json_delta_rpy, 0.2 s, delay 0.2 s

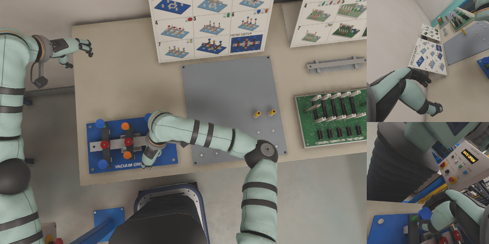R 361 -26 94, 0 0 -100, -71 71 0, 23, tips 13 21 104, 20 56 105, 5 56 104. L 661 123 296, 0 0 -100, -49 87 0, 50, tips 13 -8 105, 20 -71 106, 5 -71 106. Base. Camera 308 -125 1042, 17 -2 -99, -15 -99 0

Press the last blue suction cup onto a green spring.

{"right": {"position": {"x": -0.2, "y": 0.6, "z": 1.6}, "grip": 0.37, "thumb": {"thumb_x": -0.1, "thumb_y": -3.7, "thumb_z": 0.2}, "index": {"index_x": 0.1, "index_y": 1.4, "index_z": 0.1}, "middle": {"middle_x": 0.5, "middle_y": 2.2, "middle_z": 0.1}}}
